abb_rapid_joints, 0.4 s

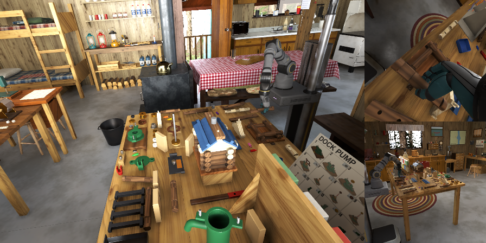R joints -19 42 35 86 -24 54 -30, 383 319 928, 0 -51 -86, 2 86 -51, 22, tips 13 21 104, 18 55 105, 4 57 105. Torso joints 578. Base. Camera 1013 1437 1545, -8 -87 -49, -99 12 -6
MoveAbsJ [-19.1,42.4,35.0,86.1,-23.7,54.1,-30.2], vmax, fine, tool0;
g_MoveTo 22.3;
Set_thumb [12.7,21.2,104.4];
Set_index [17.9,55.4,105.3];
Set_middle [4.2,56.7,105.1];
Set_torso [577.9];
Set_base [0.0,0.0,0.0];

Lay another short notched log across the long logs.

MoveAbsJ [-24.4,52.1,30.9,78.5,-27.6,50.8,-28.1], vmax, fine, tool0;
g_MoveTo 7.1;
Set_thumb [14.1,36.6,100.1];
Set_index [17.6,44.6,102.2];
Set_middle [4.3,51.3,103.4];
Set_base [0.2,0.1,0.0];
